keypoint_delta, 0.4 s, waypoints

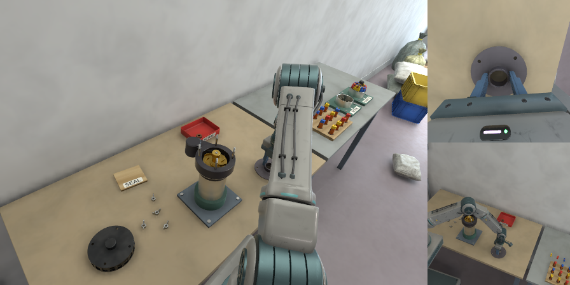R 309 726 722, -1 100 -1, 69 0 -72, 45. Base. Camera 1529, 7 65 76, 100 -10 0

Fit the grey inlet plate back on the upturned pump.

R495423496507500494493500508 B500500500
